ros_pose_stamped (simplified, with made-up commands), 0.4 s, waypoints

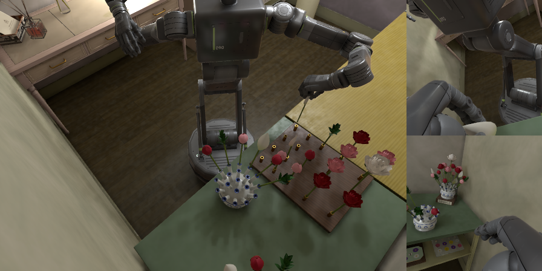R 94 -375 419, 26 44 -86, 96 -10 25, 96, tips 15 -12 123, 21 106 124, 4 106 125, -13 107 122, -28 104 102. L 333 289 305, -6 -2 -100, 58 81 -5, 5, tips 15 -34 124, 24 -53 125, 6 -55 125, -10 -42 56, -22 -42 51. Base. Camera 1012 -153 1092, -55 1 -83, 7 100 -3
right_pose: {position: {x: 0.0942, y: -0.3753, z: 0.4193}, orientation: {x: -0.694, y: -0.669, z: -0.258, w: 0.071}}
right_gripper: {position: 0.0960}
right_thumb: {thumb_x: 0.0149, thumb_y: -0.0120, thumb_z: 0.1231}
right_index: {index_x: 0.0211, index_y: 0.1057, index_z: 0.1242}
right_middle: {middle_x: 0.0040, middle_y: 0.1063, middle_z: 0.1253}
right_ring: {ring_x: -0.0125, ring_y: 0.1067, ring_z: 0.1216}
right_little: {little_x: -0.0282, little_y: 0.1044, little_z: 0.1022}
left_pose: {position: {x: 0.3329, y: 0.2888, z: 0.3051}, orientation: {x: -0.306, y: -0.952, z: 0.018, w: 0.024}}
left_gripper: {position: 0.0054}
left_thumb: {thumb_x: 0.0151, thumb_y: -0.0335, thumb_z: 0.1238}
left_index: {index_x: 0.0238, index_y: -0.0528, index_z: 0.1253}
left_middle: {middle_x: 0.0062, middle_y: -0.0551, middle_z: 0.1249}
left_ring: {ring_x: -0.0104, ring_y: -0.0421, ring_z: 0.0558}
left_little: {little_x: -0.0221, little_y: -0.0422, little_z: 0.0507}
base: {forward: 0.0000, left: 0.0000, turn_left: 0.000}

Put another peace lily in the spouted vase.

right_pose: {position: {x: 0.0936, y: -0.3752, z: 0.4195}, orientation: {x: -0.694, y: -0.669, z: -0.258, w: 0.071}}
left_pose: {position: {x: 0.3704, y: 0.2602, z: 0.3676}, orientation: {x: -0.064, y: -0.995, z: 0.029, w: 0.077}}
left_gripper: {position: 0.0000}
left_thumb: {thumb_x: 0.0159, thumb_y: -0.0410, thumb_z: 0.1217}
left_index: {index_x: 0.0228, index_y: -0.0486, index_z: 0.1233}
left_middle: {middle_x: 0.0060, middle_y: -0.0521, middle_z: 0.1236}
left_ring: {ring_x: -0.0106, ring_y: -0.0423, ring_z: 0.0556}
left_little: {little_x: -0.0217, little_y: -0.0422, little_z: 0.0506}
